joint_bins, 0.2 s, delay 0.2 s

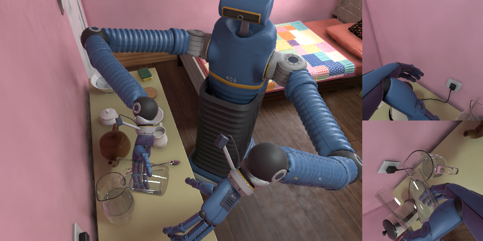R joints 119 39 -102 107 -113 49 26, 861 -12 267, 71 70 -9, 18 -31 -93, 87, tips 15 -5 143, 23 97 142, 6 99 142, -11 101 137. L joints 94 37 -50 84 73 -69 69, 924 150 384, 13 -73 -67, -98 -17 0, 116, tips 15 27 139, 23 -111 143, 6 -111 142, -11 -111 138. Torso joints 227. Camera 1159 284 987, -59 -33 -74, -49 87 0

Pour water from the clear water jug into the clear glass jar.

128 128 128 128 128 128 128 159 128 128 128 128 128 128 128 128 128 128 128 128 128 128 128 128 128 128 128 255 128 128 128 128 128 128 128 128 128 128 128 128 128
